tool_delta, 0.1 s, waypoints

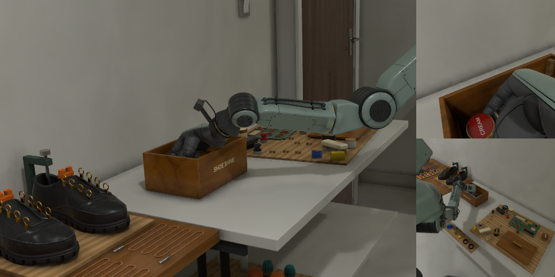R -122 424 1409, -64 74 -21, -27 3 96, 28, tips 19 24 149, 19 87 150, 8 53 76, -13 51 68. Base. Camera 481, -1 24 97, 100 5 0

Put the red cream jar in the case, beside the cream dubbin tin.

R500500500501499499499t500501500i500500499m500500500r500500500
